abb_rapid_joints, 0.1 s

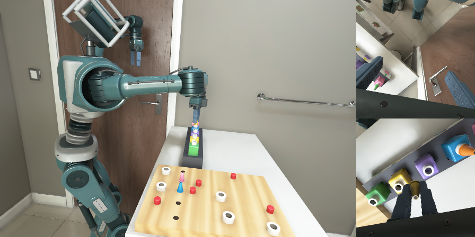R joints 101 39 -99 95 -82 87 -73, 487 -176 179, 0 -1 -100, 79 62 -1, 16. L joints -17 140 65 115 149 -95 65, 266 147 427, 0 0 -100, 0 100 0, 110. Torso joints 440. Base. Camera -46 -980 479, 45 84 -29, 89 -45 7
T_ROB_R: MoveAbsJ [100.9,39.0,-99.2,94.9,-81.8,87.4,-72.9], vmax, fine, tool0;
T_ROB_R: g_MoveTo 15.9;
T_ROB_L: MoveAbsJ [-16.7,140.5,65.3,114.7,148.9,-94.7,64.9], vmax, fine, tool0;
T_ROB_L: g_MoveTo 110.0;
Set_torso [440.0];
Set_base [0.0,0.0,0.0];

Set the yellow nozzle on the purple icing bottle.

T_ROB_R: MoveAbsJ [98.3,34.2,-99.5,90.2,-83.5,85.2,-72.9], vmax, fine, tool0;
T_ROB_R: g_MoveTo 9.1;
T_ROB_L: MoveAbsJ [-16.7,140.5,65.3,114.7,149.0,-94.7,65.0], vmax, fine, tool0;
Set_base [-0.2,-0.2,0.0];
